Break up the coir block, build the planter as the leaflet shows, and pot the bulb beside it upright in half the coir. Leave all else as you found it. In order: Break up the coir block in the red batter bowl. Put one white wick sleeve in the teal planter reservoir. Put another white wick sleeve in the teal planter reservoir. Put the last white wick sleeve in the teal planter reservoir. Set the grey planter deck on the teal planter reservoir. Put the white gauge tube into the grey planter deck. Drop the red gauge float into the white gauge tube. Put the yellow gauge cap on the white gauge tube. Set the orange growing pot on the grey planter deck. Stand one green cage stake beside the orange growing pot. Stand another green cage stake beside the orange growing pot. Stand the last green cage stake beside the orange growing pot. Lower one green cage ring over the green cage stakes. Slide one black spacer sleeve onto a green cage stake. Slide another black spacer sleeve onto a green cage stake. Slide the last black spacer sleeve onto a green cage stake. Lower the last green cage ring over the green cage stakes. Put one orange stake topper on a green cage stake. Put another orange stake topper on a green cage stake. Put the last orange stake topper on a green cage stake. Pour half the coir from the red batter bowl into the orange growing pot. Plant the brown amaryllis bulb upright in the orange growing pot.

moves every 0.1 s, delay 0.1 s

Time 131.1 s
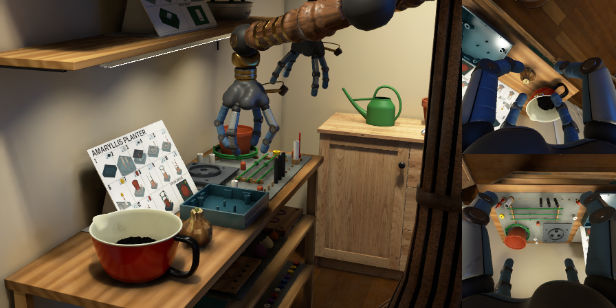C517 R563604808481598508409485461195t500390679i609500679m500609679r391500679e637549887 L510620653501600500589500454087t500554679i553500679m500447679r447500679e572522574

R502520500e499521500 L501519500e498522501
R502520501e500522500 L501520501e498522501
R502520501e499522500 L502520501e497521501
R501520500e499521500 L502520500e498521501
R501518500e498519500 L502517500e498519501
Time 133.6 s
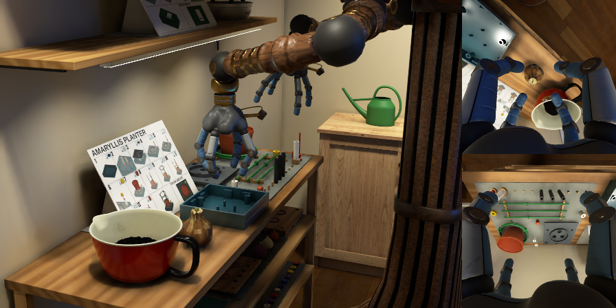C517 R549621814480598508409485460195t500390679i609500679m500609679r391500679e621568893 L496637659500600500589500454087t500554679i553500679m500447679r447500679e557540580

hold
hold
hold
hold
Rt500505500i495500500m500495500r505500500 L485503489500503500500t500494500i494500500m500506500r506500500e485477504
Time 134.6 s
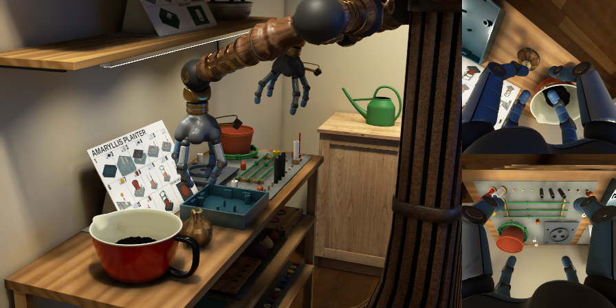C517 R547622815481598508409485461172t500404679i595500679m500595679r405500679e621568893 L477641648501600500583499445058t500538679i540500679m500460679r460500679e549529583

Rt500505500i489500500m500489500r511500500 L465505472500507501500t500487500i487500500m500513500r513500500e488509505
Rt500507500i489500500m500489500r511500500 L464506473500506501500t500487499i487500499m500513499r513500499e486509506
Rt500508500i489500500m500489500r511500500 L464508474499506501500t500494499i488500499m500512499r513500499e484510507
Rt500509500i489500500m500489500r511500500 L465510473499506501500t500494499i494500499m500506499r506500499e482512509
Rt500509500i489500500m500489500r511500500 L465512473499507501500t500497500i495500500m500505500r505500500e481516510
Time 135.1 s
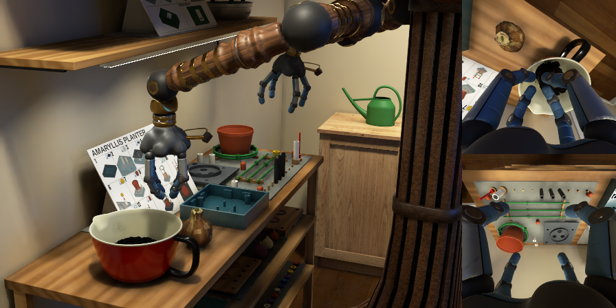C517 R548622815481598508409485461144t500414679i578500679m500578679r422500679e621567893 L456645632501600501576500435022t500520679i521500679m500479679r479500679e542533586

Rt500509500i489500500m500489500r511500500 L467514474499507501500t500493497i491500495m500509495r509500495e481518511
Rt500509500i488500500m500488500r512500500 L470516477499506501500t500499500i498500500m500502500r502500500e481518512
Rt500509500i488500500m500488500r512500500 L475517480500505502500t500494497i491500495m500509495r509500495e481517512
Rt500509500i488500500m500488500r512500500 L486512489t500489494i484500491m500516491r516500491e488512508
Rt500511500i488500500m500487500r513500500 Lt500501500i500500501m500500501r500500501e496504503
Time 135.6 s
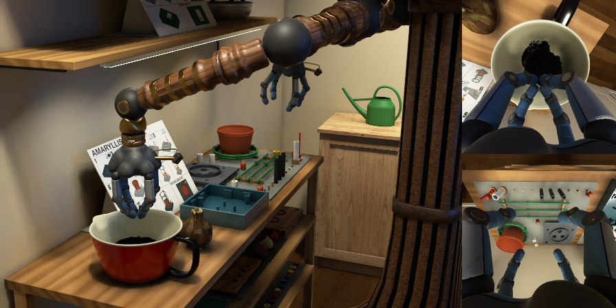C517 R548622815481598508409485461113t500429679i561500679m500561679r439500679e621568893 L439654619501600501568500426007t500514677i513500676m500487676r487500676e532542592

Rt500512500i487500500m500487500r513500500 Lt500502501i502500501m500498501r498500501
Rt500512500i487500500m500487500r513500500 Lt500505503i506500504m500494504r494500504
Rt500513500i487500500m500487500r513500500 L502499500499500500500
Rt500513500i487500500m500487500r513500500 Li504500502r496500502
Rt500513499i487500499m500487499r513500499
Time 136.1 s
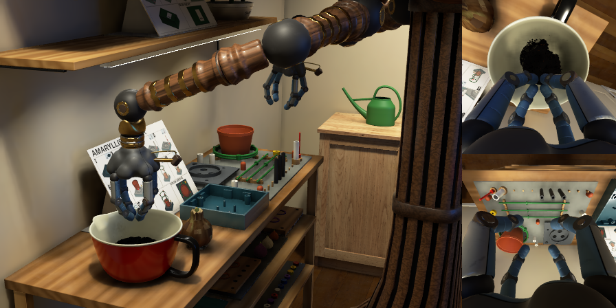C517 R548622815481598508409485461075t500447679i543500679m500542679r458500679e621568893 L439654619500600500568500426014t500517678i516500678m500484679r484500678e532543592

R500499501t500513499i493500499m500493499r507500499
R501499501t500513500i494500500m500495500r505500500
Rt500511500i497500500
Rt500508497i484500494m500484494r516500494
Rt500501500i499500500m500499500r501500500
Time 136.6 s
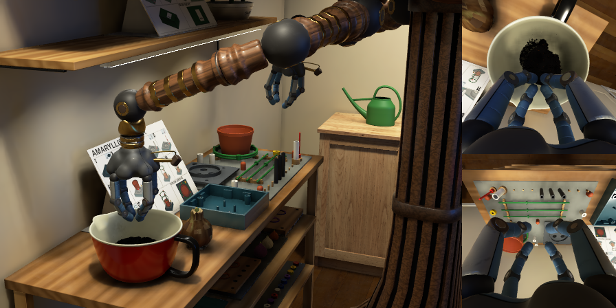C517 R547622815481598508409485461045t500467679i531500679m500532679r468500679e621568893 L439655619500600500568500426015t500517679i518500679m500483679r482500679e532543592

Rt500505498i493500497m500493497r507500497 L501508501
Rt500514495i485500492m500484492r516500492 L500526501
Rt500499501i503500501m500503501r497500501 L500539501
Rt500495503i509500504m500509504r491500504 L501542501e493528510
Rt500492504 L501538501e493523510
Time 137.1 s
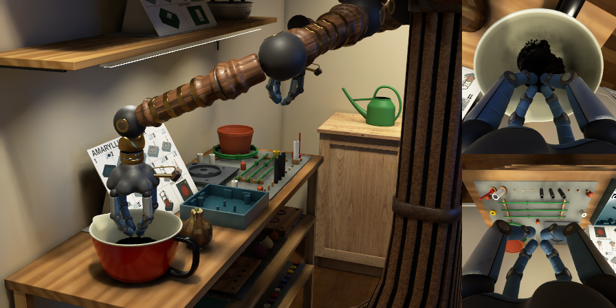C517 R548622815481598508409485461020t500477675i517500673m500517673r483500673e621568893 L438665619500600500568500426015t500517679i518500679m500483679r482500679e530550594

L501534501e494521510
L502532501e495521510
L502531500e494522511
Ri501500500 L501525500m500499500
L502513501
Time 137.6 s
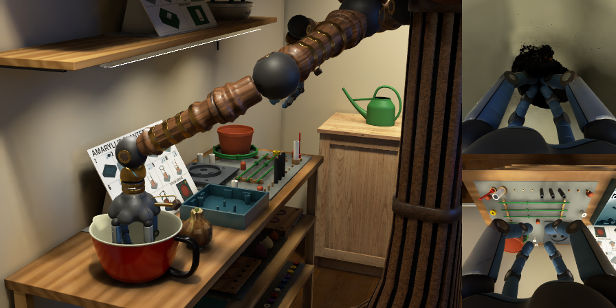C517 R548622815480598508409485461042t500469679i530500679m500530679r470500679e621568893 L438684619500600500568500426014t500517678i517500678m500484679r483500678e527562599

L502498501500491500500i501500501
L502483500500476501500t500501500r499500501
L502474500500466501500i501499501m500499500e501486494
L502471500500463500500e500484495
L501475500500465500500i499500500e499489497
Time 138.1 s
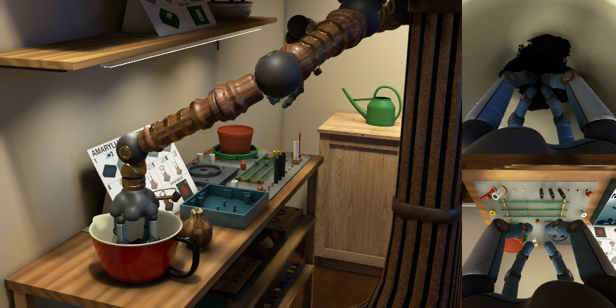C517 R547622815481598508409485461042t500469679i531500679m500530679r470500679e621568893 L438680619500600500590500457016t500518679i518500679m500482679r482500679e528561598

L501483501500470500500e501494498
L501497500500479500500m500501500e498502502
L501516500501490500500
L501527501
L501530501500500500500
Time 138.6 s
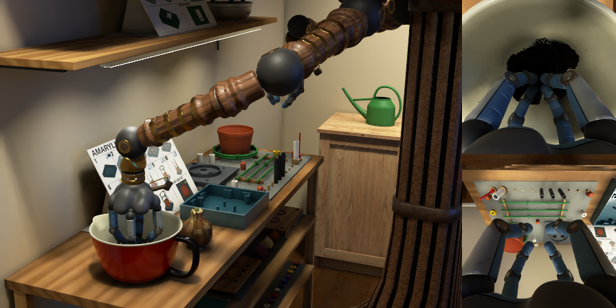C517 R547622815481598508409485461042t500469679i531500679m500530679r470500679e621567893 L438680619500600500600500496016t500518679i517500679m500483679r482500679e529559597

L501523500e493514510
L502510500
L502490500500494501500t500506501i507500500m500493501r494500500
L502469500500483500500t500514500i515500499m500485500r486500499
L501467500500480500500t500520500i523500499m500479500r479500499
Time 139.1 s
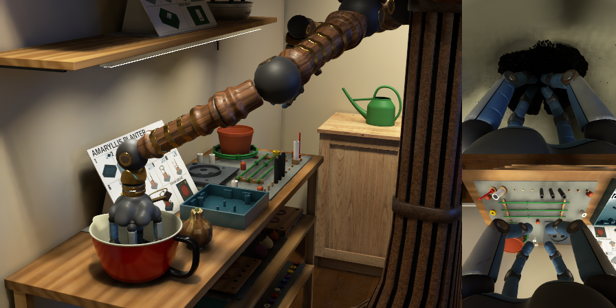C517 R547622815481598508409485461042t500469679i531500679m500530679r470500679e621568893 L438684619500600500600500503021t500521679i519500679m500480679r480500679e528564599

L501487500500486500500t500515500i516500500m500484500r484500500
L501511501500493500500t500507500i508500501m500492500r491500501e494507506
L501527501t500501500r498500501e491516511
L501526500500499500500
L502513500
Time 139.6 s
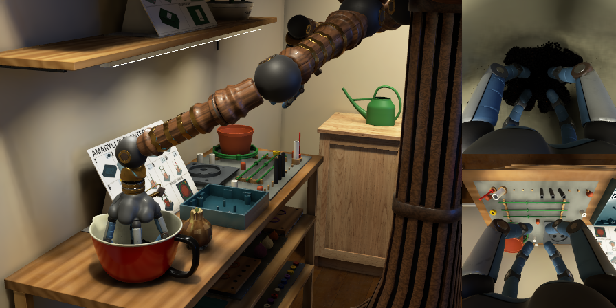C517 R548622815481598508409485461042t500469679i531500679m500530679r470500679e621568893 L438684619500600500598500522055t500537679i537500679m500463678r463500679e528564599

L502494500500509501500m500499501
L502478500500523500500
L501470500500531500500r499499501e500480494
L501472500500532500500e499480495
L502487501500524500500
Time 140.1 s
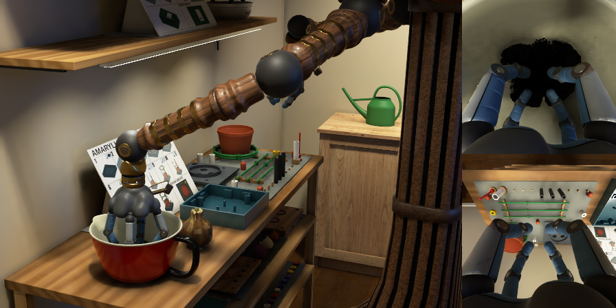C517 R548622815481598508409485461042t500469679i531500679m500530679r470500679e621568893 L438680619500600500600500493055t500537679i537500679m500463679r463500679e529561598

L501507501500512500500
L501522500500504500500
L501528501
L501521500
L501509500r500500499
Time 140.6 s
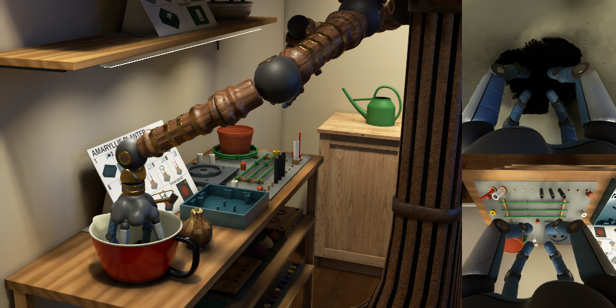C517 R547622815481598508409485461042t500469679i531500679m500530679r470500679e621568893 L438687619500600501595500470055t500537679i537500679m500463679r463500679e528564599

L502493500499508500500e496494501
L502478501499523500500r499501500e499484496
L501471500500531501500e499482494
L501473500501531500500e501484495
L501486500500524500500e499493499
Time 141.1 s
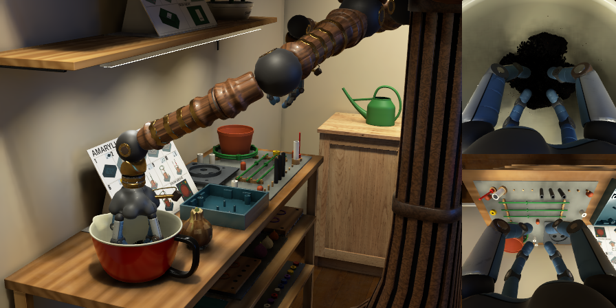C517 R547622815481598508409485461042t500469679i531500679m500530679r470500679e621568893 L438679619499600500579500439055t500537679i537500679m500463679r463500679e528560598

L501507501500512500500e495505505
L501522501500504500500
L501527500
L502522500
L502510500
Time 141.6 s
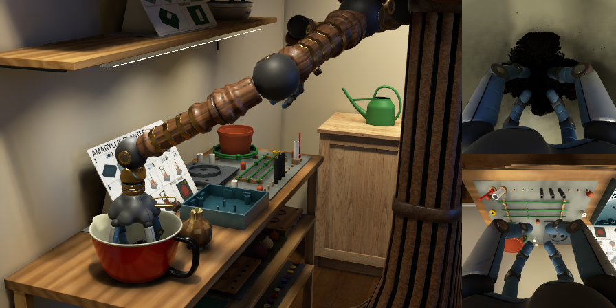C517 R547622815481598508409485461042t500469679i531500679m500530679r470500679e621568893 L438686619500600500568500426055t500537679i537500679m500463679r463500679e527563599

L502490501500494500500t500507500i507500500m500494499r493499500
L502468500500483500500t500514500i514500500m500486499r486499500e501481493
L501467500500480500500t500518500i520500500m500482500r479499500
L501488500500486500500i515500500r485500500
L501512501500492500500t500506500i508500500r493500500
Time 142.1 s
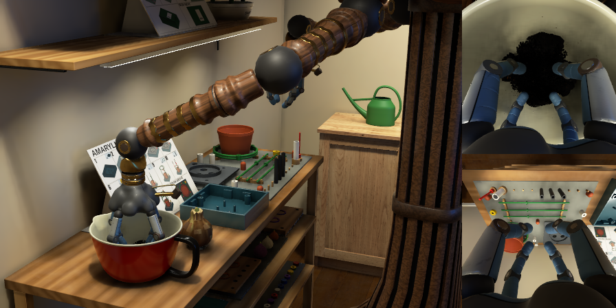C517 R547622815481598508409485461042t500469679i531500679m500530679r470500679e621568893 L438678619500600500581500441079t500550679i548500679m500452678r451500679e529558597

L501527501i502500500
L501526500m500499500
L501512500
L502493501500492500500e496495501
L502477501500477500500r500501500e499486496
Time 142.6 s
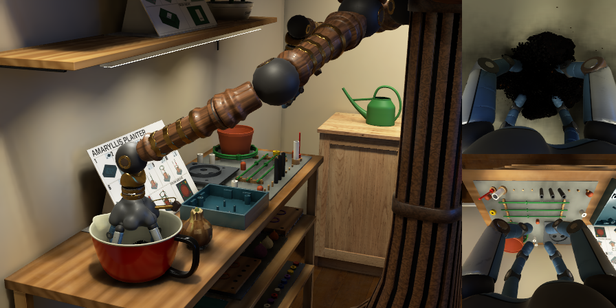C517 R547622815481598508409485461042t500469679i531500679m500530679r470500679e621568893 L438688619500600500585500448092t500556679i556500679m500444679r444499679e528565600

L501470500500469500500e502485494
L502473500500469500500e504486494
L501487500500476500500
L501507500500487500500
L501522501
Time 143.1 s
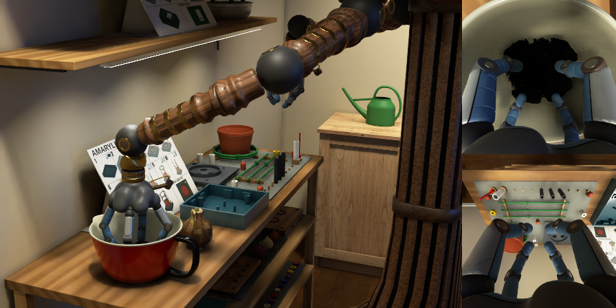C517 R548622815481598508409485461042t500469679i531500679m500530679r470500679e621568893 L438678619500600500600500494092t500556679i556500679m500444679r444500679e529558597

L501528501
L501522500
L502510500r500499500
L502494500500492501500e497496500
L502479500500477500500e499487496
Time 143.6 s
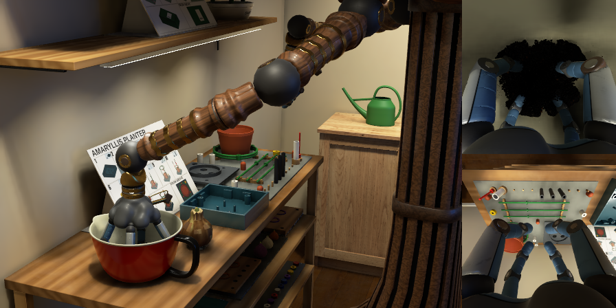C517 R547622815481598508409485461042t500469679i531500679m500530679r470500679e621568893 L438687619500600500600500498091t500555679i556500679m500445679r445500679e528566600

L501471500500469500500e502485494
L501472500500469500500e504487494
L502480500500477500500e501492497
L501491501501489500500r500501500e499497500
Le497501502
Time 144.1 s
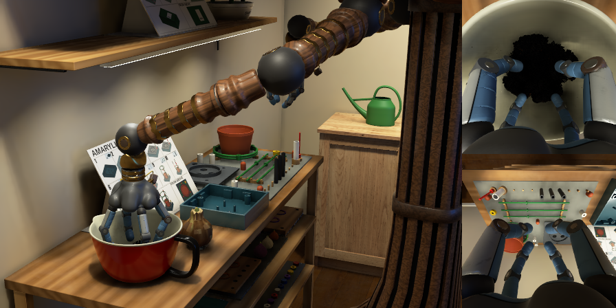C517 R548622815481598508409485461042t500469679i531500679m500530679r470500679e621568893 L438676619500600500590500544091t500556679i556500679m500445679r445499679e530559596

hold
hold
hold
hold
L501497501
